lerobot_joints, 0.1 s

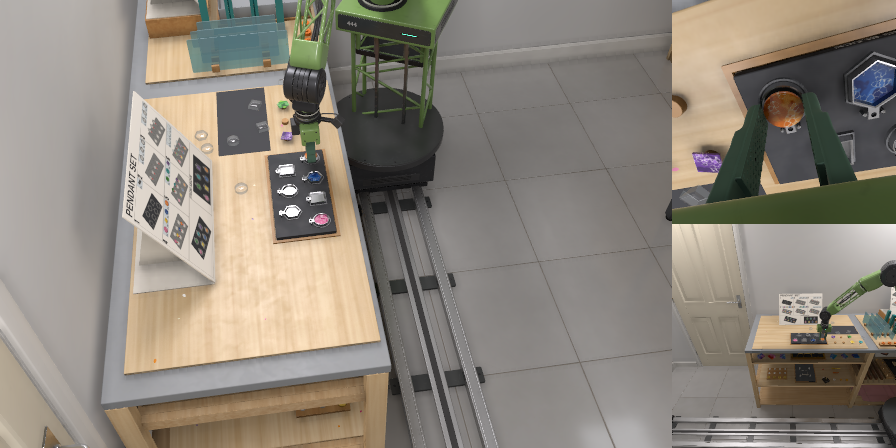R joints -6 43 97 0 40 66, 889 85 34, 0 0 -100, 87 49 0, 33. Torso joints 603. Base. Camera 2161 704 1359, -61 -26 -75, -37 93 -3
{"j1.pos": -5.8, "j2.pos": 42.8, "j3.pos": 97.2, "j4.pos": 0.3, "j5.pos": 40.2, "j6.pos": 66.0, "grip.pos": 32, "t1.pos": 603.2, "forward.pos": 0.0, "left.pos": 0.0, "turn_left.pos": 0.0}

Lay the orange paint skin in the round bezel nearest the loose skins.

{"j1.pos": -5.8, "j2.pos": 43.0, "j3.pos": 97.2, "j4.pos": 0.3, "j5.pos": 39.9, "j6.pos": 66.0, "grip.pos": 46, "t1.pos": 603.3, "forward.pos": -0.1, "left.pos": -0.1, "turn_left.pos": 0.0}
